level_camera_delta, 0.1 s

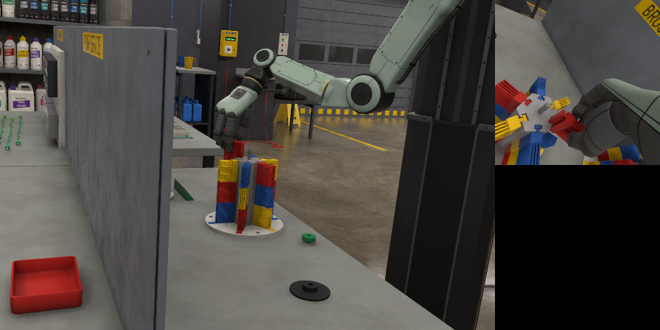R -28 284 1470, -12 99 8, -62 -1 -78, 14, tips 20 39 148, 31 71 150, 8 72 149, -13 52 67. Base. Camera 510, 2 23 97, 100 -7 0

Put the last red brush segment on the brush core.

R500520500500500500487t502519494i498489496m499492496r500500500 B500500500
